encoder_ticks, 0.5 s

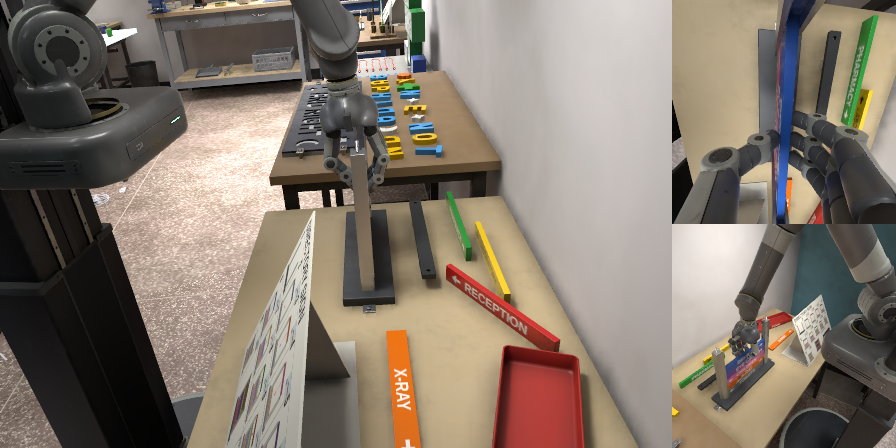R joints -42 35 -9 122 1 20 16, 456 252 190, 11 1 -99, 98 13 11, 9, tips 0 -17 176, 30 15 178, 0 15 179, -30 16 178. Torso joints 893. Base. Camera 610 -715 623, -19 86 -48, 98 17 -9
1573,2451,1951,3440,2063,2273,2235,9,0,-17,176,30,15,178,0,15,179,-30,16,178,893,0,0,2048

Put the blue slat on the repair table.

1566,2425,1944,3445,2053,2298,2231,0,0,7,165,30,2,173,0,1,173,-30,4,173,894,0,0,2048
